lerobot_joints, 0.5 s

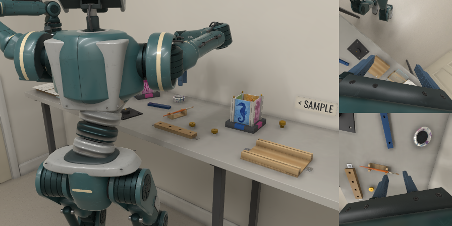R joints 101 32 -108 74 -79 82 -34, 561 -203 146, 1 -2 -100, 96 -28 1, 39. L joints -19 121 32 115 121 -86 38, 368 318 285, 0 0 -100, 0 100 0, 110. Torso joints 374. Base. Camera -944 -407 562, 92 16 -35, 17 -99 -1
{"right_j1.pos": 100.9, "right_j2.pos": 31.7, "right_j3.pos": -107.6, "right_j4.pos": 74.2, "right_j5.pos": -78.8, "right_j6.pos": 81.8, "right_j7.pos": -33.7, "right_grip.pos": 36, "left_j1.pos": -18.7, "left_j2.pos": 120.9, "left_j3.pos": 31.8, "left_j4.pos": 115.4, "left_j5.pos": 120.6, "left_j6.pos": -85.9, "left_j7.pos": 37.9, "left_grip.pos": 100, "t1.pos": 374.1, "forward.pos": 0.0, "left.pos": 0.0, "turn_left.pos": 0.0}

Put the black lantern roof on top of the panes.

{"right_j1.pos": 99.5, "right_j2.pos": 20.0, "right_j3.pos": -108.5, "right_j4.pos": 79.4, "right_j5.pos": -79.1, "right_j6.pos": 77.2, "right_j7.pos": -5.0, "right_grip.pos": 50, "left_j1.pos": -18.6, "left_j2.pos": 121.0, "left_j3.pos": 31.7, "left_j4.pos": 115.5, "left_j5.pos": 120.5, "left_j6.pos": -86.0, "left_j7.pos": 38.1, "left_grip.pos": 100, "t1.pos": 374.3, "forward.pos": 0.0, "left.pos": 0.0, "turn_left.pos": 0.0}
